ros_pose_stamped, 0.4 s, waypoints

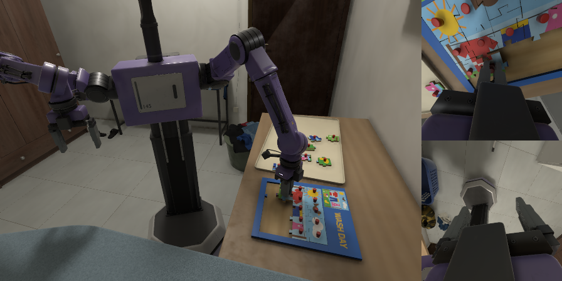R 381 -248 295, 0 0 -100, 0 -100 0, 94. L 466 416 42, 0 0 -100, 55 -84 0, 11. Base. Camera 1068 89 649, -86 9 -50, 15 99 -7
right_pose: {position: {x: 0.3814, y: -0.2481, z: 0.2948}, orientation: {x: 1.000, y: -0.001, z: 0.000, w: 0.000}}
right_gripper: {position: 0.0940}
left_pose: {position: {x: 0.4665, y: 0.4163, z: 0.0415}, orientation: {x: 0.958, y: 0.286, z: 0.000, w: 0.000}}
left_gripper: {position: 0.0109}
base: {forward: 0.0000, left: 0.0000, turn_left: 0.000}

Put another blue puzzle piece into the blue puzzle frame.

right_pose: {position: {x: 0.3808, y: -0.2490, z: 0.2952}, orientation: {x: 1.000, y: 0.000, z: 0.000, w: 0.000}}
left_pose: {position: {x: 0.4666, y: 0.4175, z: 0.0354}, orientation: {x: 0.958, y: 0.288, z: 0.001, w: 0.000}}
left_gripper: {position: 0.0000}
base: {forward: 0.0001, left: 0.0000, turn_left: 0.000}
